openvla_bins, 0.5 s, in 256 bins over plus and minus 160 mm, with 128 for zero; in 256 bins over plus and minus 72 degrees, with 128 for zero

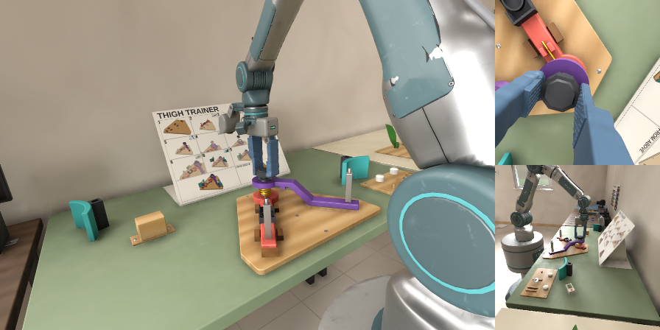R 33 15 716, 7 95 29, -64 -18 75, 41. Base. Camera 321, -7 -95 -29

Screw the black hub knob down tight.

145 127 129 136 229 160 89 128 128 128
